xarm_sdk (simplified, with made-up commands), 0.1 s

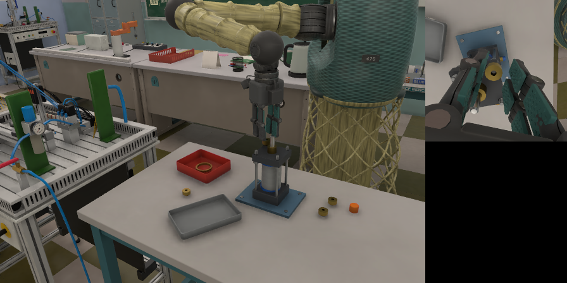R 666 -346 198, -1 0 -100, -63 78 1, 31. Base. Camera 1600 -281 607, -88 -21 -43, -21 98 -5
arm.set_servo_cartesian([665.5, -345.5, 198.2, 179.6, -0.2, -141.1])
arm.set_gripper_position(234)
base.move(0.0, 0.0, 0.0)

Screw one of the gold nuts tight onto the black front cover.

arm.set_servo_cartesian([665.8, -344.6, 199.0, 179.6, -0.1, -115.7])
base.move(-0.1, 0.0, 0.0)
